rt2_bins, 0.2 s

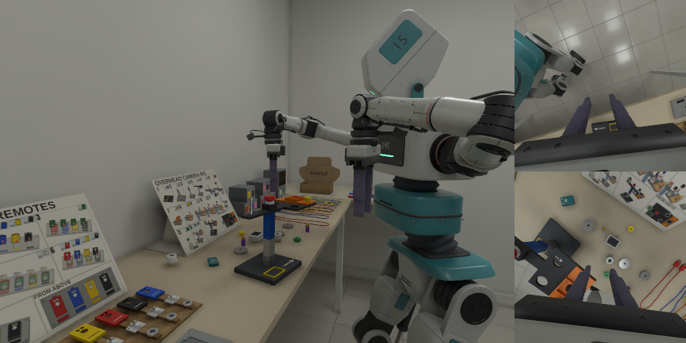R 494 -172 229, -2 1 -100, -12 -99 -1, 46. L 321 221 238, -1 0 -100, 66 75 0, 45. Base. Camera 658 953 429, -9 -99 -12, -100 9 0

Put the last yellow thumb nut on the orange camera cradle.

0 143 112 123 129 127 181 164 128 128 128 128 128 128 166 128 128 128
